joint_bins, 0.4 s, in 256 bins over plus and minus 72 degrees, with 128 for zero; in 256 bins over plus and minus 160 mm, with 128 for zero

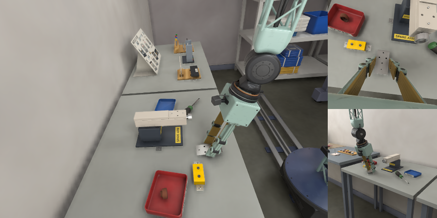R joints -19 53 117 34 -12 -16, 787 217 31, 36 0 -93, 0 -100 0, 51. Torso joints 216. Camera 882 706 570, 11 -80 -58, -99 -6 -11

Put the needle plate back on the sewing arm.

128 121 129 144 133 111 70 128
